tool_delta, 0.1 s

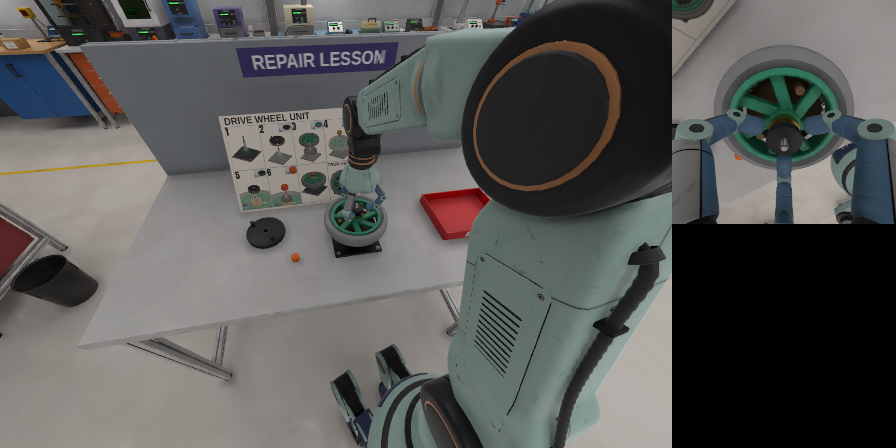R 56 437 435, 0 100 -1, 54 -1 -84, 47, tips 0 -31 132, 27 16 133, -27 16 132. Base. Camera 556, 0 75 66, 100 0 0

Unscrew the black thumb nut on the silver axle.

R500500500500500505499t500500500i500500500m499500500
